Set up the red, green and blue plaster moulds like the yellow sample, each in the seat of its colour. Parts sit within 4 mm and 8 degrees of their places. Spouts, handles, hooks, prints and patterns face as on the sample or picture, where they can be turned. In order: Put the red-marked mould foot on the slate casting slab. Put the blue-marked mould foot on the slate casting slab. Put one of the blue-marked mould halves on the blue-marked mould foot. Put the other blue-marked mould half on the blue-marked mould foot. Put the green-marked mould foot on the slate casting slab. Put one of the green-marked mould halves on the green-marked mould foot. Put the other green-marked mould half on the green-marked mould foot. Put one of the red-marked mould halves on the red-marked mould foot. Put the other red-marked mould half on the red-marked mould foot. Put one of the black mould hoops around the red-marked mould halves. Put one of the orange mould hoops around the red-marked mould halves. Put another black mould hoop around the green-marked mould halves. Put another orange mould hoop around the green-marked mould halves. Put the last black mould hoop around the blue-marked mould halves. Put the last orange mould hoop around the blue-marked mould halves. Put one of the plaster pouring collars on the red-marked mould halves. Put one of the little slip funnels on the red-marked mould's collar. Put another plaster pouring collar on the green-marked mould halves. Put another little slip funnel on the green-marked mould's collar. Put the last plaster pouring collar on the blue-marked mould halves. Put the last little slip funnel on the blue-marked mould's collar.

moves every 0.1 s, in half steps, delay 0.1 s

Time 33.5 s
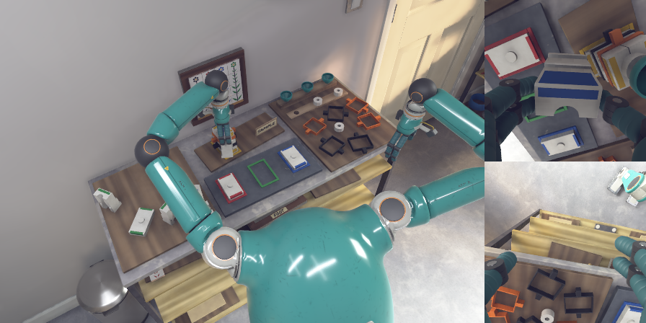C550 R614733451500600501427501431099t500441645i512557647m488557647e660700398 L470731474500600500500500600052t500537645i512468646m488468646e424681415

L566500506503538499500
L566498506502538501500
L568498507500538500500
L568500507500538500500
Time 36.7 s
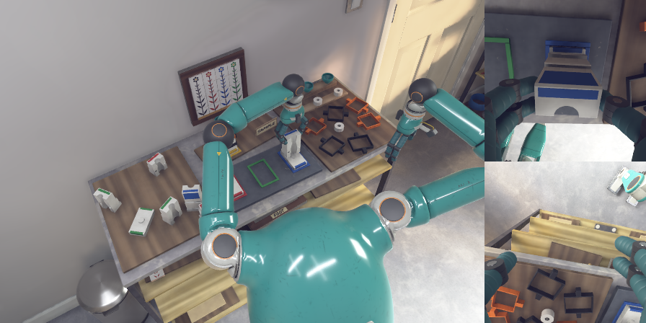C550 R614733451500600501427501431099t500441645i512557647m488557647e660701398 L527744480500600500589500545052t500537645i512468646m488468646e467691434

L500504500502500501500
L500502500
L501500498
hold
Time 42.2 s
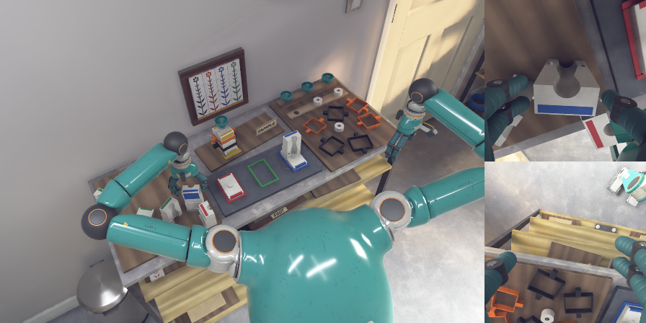C550 R614733451500600501427501431099t500441645i512557647m488557647e660700398 L436751430500600500600500502073t500546645i512456647m488456646e392698370

hold
L500500500t500496500i500504500m500504500
Lt500495500i500505500m500505500
Lt500495500i500505500m500505500
Lt500495500i500505500m500505500
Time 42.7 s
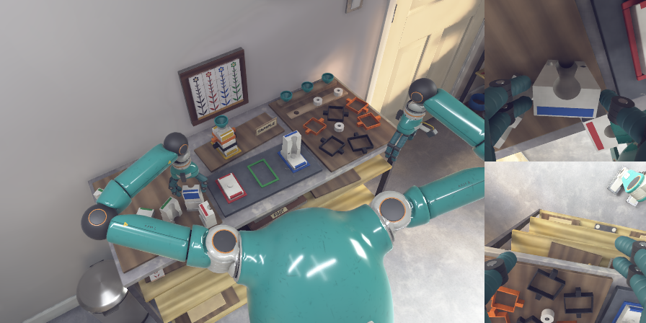C550 R614733451500600501427501431099t500441645i512557647m488557647e660700398 L436751430500600500600500502066t500542645i512459647m488459646e392698370

Lt500495500i500505500m500505500
Lt500495500i500505500m500505500
Lt500495500i500505500m500505500
Lt500501500i500505500m500505500
Lt500494499i500504499
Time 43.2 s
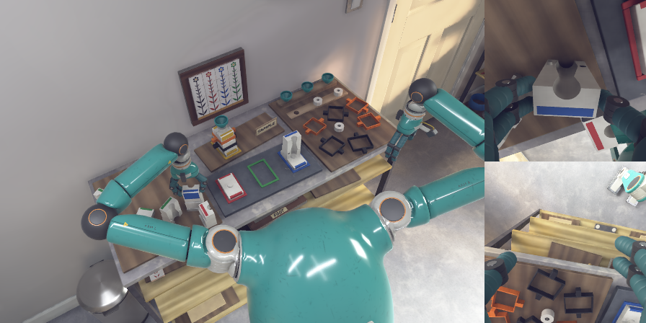C550 R614733451500600501427501431099t500441645i512557647m488557647e660700398 L436751430500600500600500502056t500538646i512465647m488465647e392698370

Lt500481496i500513498m500513498
Lt500469491i500521495m500521495
Lt500467489i500524494m500524494
Lt500467489i500526493m500526493
hold
L500496500
L500486500
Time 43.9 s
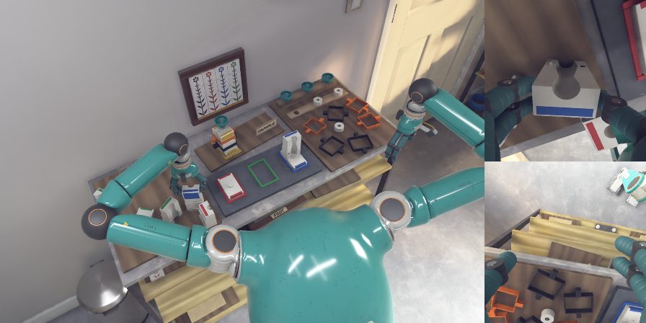C550 R614733451500600501427501431099t500441645i512557647m488557647e660700398 L436751430500600500600500502052t500535645i512466646m488466646e392698370

L500472500
L504448499500498500500
L509428499498496499500
L516422501500494500500e509478516
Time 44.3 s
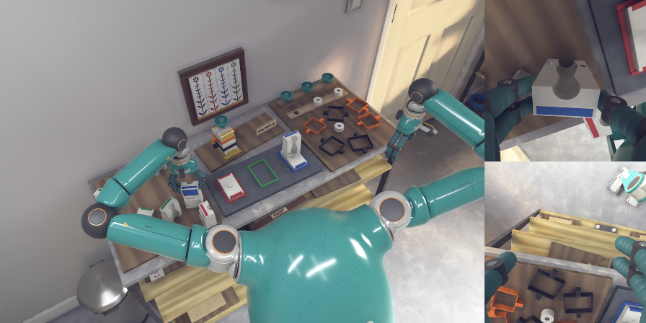C550 R614733451500600501427501431099t500441645i512557647m488557647e660700398 L437744430500600500600500503052t500535645i512466646m488466646e392697370

L523428502500494500500e512476521
L530436500500494500500e512478525
L537442498498494499500e515478531
L544450501500492500500
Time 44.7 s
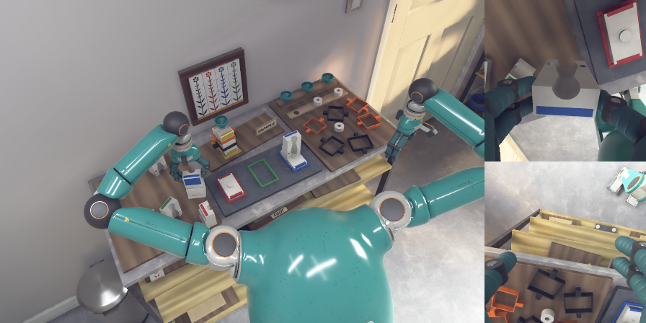C550 R614732451500600501427501431099t500441645i512557647m488557647e660700398 L442729430500600500600500507052t500535645i512466646m488466646e394692375

L550460503500492500500
L556468505500492500500
L564474505500494500500
L571482508500494500500
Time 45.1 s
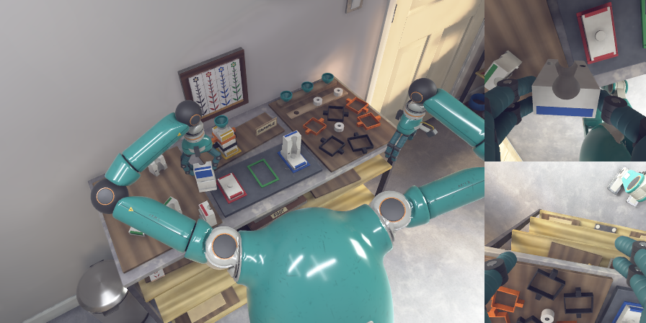C550 R614733451500600501427501431099t500441645i512557647m488557647e660700398 L453722431500600500599500513052t500535645i512466646m488466646e398688383

L577488510499492497500
L584496514501490498500e542474555
L588504520500490500500e552472558
L596512527500490500500e562476566
